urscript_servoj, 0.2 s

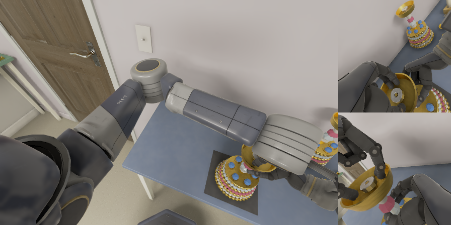R joints 94 68 -114 106 139 -43 -17, 369 -153 145, -24 88 -40, 97 26 0, 22, tips 18 28 124, 24 63 125, 6 67 125, -10 43 56, -22 42 51. L joints -9 90 -80 100 54 -96 82, 363 -149 229, 0 0 -100, -93 38 0, 37, tips 15 -21 124, 24 -73 125, 6 -73 125, -10 -40 66, -22 -40 59. Torso joints 591. Base. Camera 104 25 628, 60 23 -76, 36 -93 0
servoj([1.6416, 1.1789, -1.9934, 1.8473, 2.4299, -0.7522, -0.2965]) # right
rq_move(197) # right
set_thumb([0.018, 0.028, 0.124]) # right
set_index([0.024, 0.063, 0.125]) # right
set_middle([0.006, 0.067, 0.125]) # right
set_ring([-0.010, 0.043, 0.056]) # right
set_little([-0.022, 0.042, 0.051]) # right
servoj([-0.1556, 1.5657, -1.4029, 1.7537, 0.9414, -1.6732, 1.4337]) # left
rq_move(156) # left
set_thumb([0.015, -0.021, 0.124]) # left
set_index([0.024, -0.073, 0.125]) # left
set_middle([0.006, -0.073, 0.125]) # left
set_ring([-0.010, -0.040, 0.066]) # left
set_little([-0.022, -0.040, 0.059]) # left
set_torso([0.591])
set_base([0.000, 0.000, 0.0000])

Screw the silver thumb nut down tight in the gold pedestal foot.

servoj([1.6406, 1.1709, -2.0016, 1.8429, 2.4200, -0.7456, -0.3054]) # right
rq_move(236) # right
set_thumb([0.009, 0.042, 0.119]) # right
set_index([0.024, 0.060, 0.124]) # right
set_middle([0.005, 0.057, 0.121]) # right
set_ring([-0.011, 0.042, 0.056]) # right
servoj([-0.1980, 1.5673, -1.4046, 1.7253, 0.9325, -1.7495, 1.5347]) # left
rq_move(173) # left
set_thumb([0.015, -0.025, 0.124]) # left
set_index([0.024, -0.068, 0.125]) # left
set_middle([0.006, -0.069, 0.125]) # left
set_ring([-0.010, -0.040, 0.065]) # left
set_little([-0.021, -0.039, 0.060]) # left
set_base([0.000, 0.000, 0.0001])
